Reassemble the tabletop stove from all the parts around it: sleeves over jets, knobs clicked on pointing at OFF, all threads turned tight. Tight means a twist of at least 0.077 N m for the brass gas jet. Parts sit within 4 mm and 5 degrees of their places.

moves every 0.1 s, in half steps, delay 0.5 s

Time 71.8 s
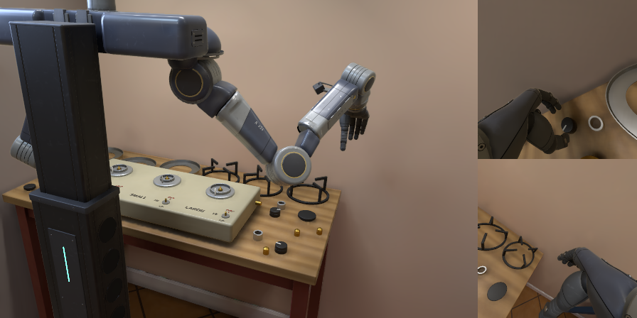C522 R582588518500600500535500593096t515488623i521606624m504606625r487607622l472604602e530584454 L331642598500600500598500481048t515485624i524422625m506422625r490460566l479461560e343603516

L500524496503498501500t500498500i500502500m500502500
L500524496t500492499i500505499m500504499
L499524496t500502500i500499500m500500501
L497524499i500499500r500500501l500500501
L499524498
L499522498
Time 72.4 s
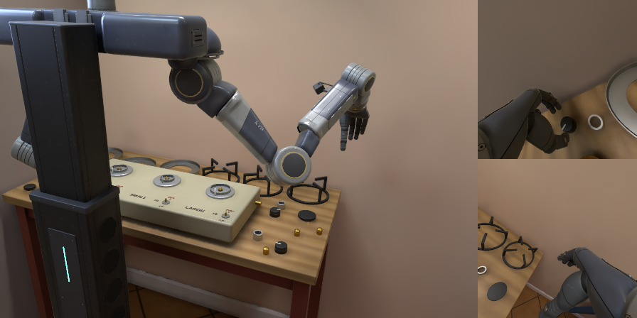C522 R582588518500600500535500593096t515488623i521606624m504606625r487607622l472604602e530584454 L331643597500600500598500481047t515484624i524422625m506422625r490460566l479461560e344603515

L499516498
L497510499
hold
hold
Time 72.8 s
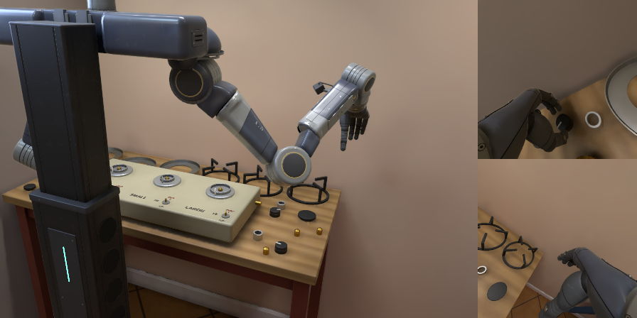C522 R582588518500600500535500593096t515488623i521606624m504606625r487607622l472604602e530584454 L331649597500600501598501482041t515480624i524424625m506424625r490460566l478461559e346604514

L500500500
hold
hold
hold
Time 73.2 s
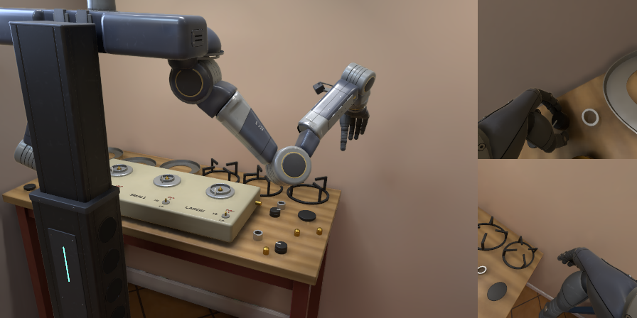C522 R582588518500600500535500593096t515488623i521606624m504606625r487607622l472604602e530584454 L331653597500600501598501481043t515482624i524424625m506424626r490460566l478461560e347605513

hold
L497498497
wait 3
L499502498
hold
